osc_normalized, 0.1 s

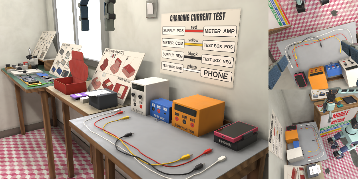R 408 -58 1142, 0 0 -100, 0 100 0, 138. Base. Camera 64 -704 1152, 58 77 -25, 80 -60 -1

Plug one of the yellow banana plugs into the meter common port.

[0.000, 0.000, 0.000, 0.000, 0.000, 0.000, -1.00, 0.037, -0.010, -0.001]
